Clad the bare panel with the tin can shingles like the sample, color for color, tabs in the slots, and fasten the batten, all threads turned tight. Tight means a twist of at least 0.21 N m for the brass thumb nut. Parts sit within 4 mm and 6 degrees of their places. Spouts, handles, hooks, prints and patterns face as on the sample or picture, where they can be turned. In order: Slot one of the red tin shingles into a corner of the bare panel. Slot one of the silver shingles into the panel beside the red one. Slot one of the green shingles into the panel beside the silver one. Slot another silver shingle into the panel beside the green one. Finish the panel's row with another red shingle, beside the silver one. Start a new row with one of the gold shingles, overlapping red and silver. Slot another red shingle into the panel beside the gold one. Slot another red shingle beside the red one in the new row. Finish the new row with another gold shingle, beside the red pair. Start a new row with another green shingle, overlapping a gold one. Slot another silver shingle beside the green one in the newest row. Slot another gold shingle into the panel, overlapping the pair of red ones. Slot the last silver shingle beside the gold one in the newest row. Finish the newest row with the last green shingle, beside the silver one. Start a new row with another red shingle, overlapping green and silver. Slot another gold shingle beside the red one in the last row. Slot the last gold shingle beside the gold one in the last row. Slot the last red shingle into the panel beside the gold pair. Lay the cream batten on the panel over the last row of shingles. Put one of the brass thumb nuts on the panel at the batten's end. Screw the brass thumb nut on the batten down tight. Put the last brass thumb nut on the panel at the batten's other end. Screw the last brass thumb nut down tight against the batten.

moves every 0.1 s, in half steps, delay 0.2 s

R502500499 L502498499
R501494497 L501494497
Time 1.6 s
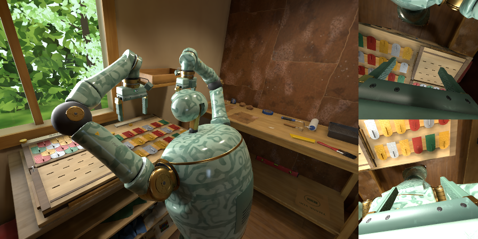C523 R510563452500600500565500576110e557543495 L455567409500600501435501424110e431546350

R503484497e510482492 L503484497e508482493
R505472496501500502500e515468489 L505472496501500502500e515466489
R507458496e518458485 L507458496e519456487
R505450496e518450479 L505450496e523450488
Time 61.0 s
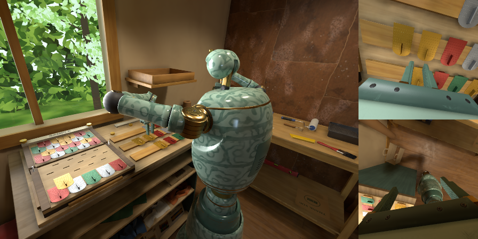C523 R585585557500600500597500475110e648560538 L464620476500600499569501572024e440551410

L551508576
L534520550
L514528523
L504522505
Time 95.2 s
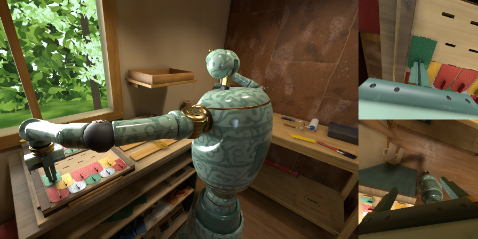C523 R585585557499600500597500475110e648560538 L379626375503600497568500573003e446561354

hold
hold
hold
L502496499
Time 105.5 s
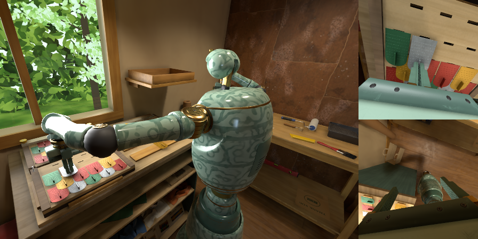C523 R585585557499600500597500475110e649560538 L390625386503600497569500572003e449562349

hold
L502502499500500500500
hold
hold
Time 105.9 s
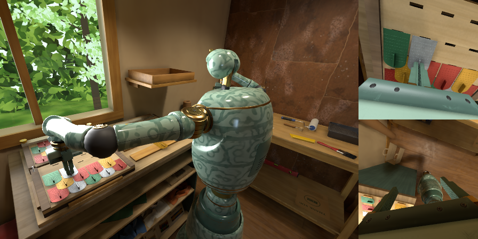C523 R585585557499600500597500475110e649560538 L390627386503600497569500572003e449562349

L499498498
hold
L500498500
L502498499500500500521
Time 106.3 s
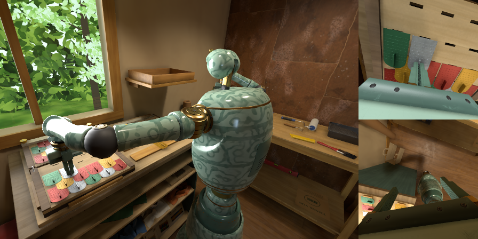C523 R585585557499600500597500475110e649560538 L390626385503600497569500572003e449562349

hold
L500498500
hold
L500496500
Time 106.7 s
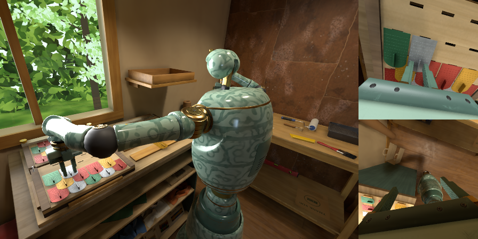C523 R585585557499600500597500475110e649560538 L390626385503600497569500572024e449562349

L500484500
L503472503
L518470521
L536476543
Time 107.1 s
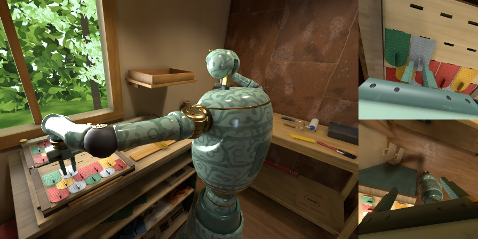C523 R585585557499600500597500475110e649560538 L390623386503600497569500572024e449561348

L552486565
L561496581
L567500585502500499500
L568500587503500501500
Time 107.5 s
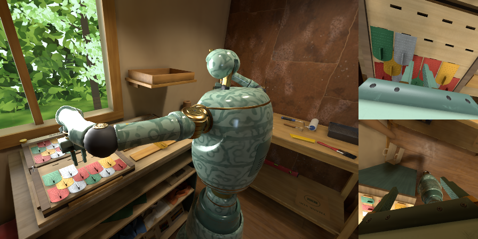C523 R585585557500600500597500475110e649560538 L400620399503600497569500572024e449561349

L567500585
L567500585e480488534
L568500587502500499500
L568500587
